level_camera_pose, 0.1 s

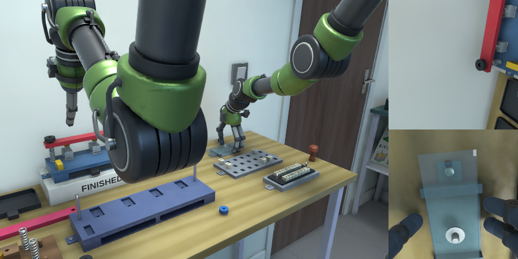R 140 446 1077, 0 100 0, 58 0 -82, 61, tips 0 -40 145, 12 38 146, -12 38 147. L -312 168 724, -48 55 68, 32 83 -45, 126, tips 0 75 145, 12 -74 147, -12 -74 147. Base. Camera 471, 1 34 94, 100 -2 0
R535612519500600500558500418061t500500500i500500500m500500500 L422542431452555568532583455126t500500500i500500500m500500500 B500500500

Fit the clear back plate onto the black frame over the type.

R535612519500600500558500419061
